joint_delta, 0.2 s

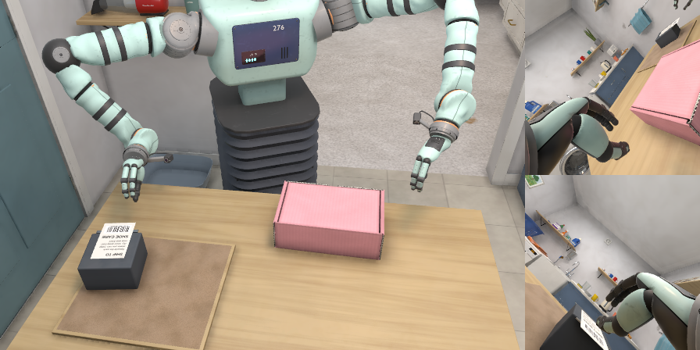R joints 43 94 -98 129 -25 -100 171, 405 -410 136, 80 -15 -58, 56 -12 82, 26, tips 13 20 104, 18 58 105, 4 59 106. L joints 107 68 -135 93 48 21 44, 563 247 152, 21 -22 -95, -66 68 -31, 30, tips 13 -19 104, 18 -61 105, 3 -61 105. Torso joints 280. Base. Camera 1314 -254 843, -78 14 -61, 21 98 -5

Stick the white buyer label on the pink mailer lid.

R346522636474453525515501t500499500i500501500m500500500 L495501506500497496502501t500500500i500500500m500500500 T501 B500500500
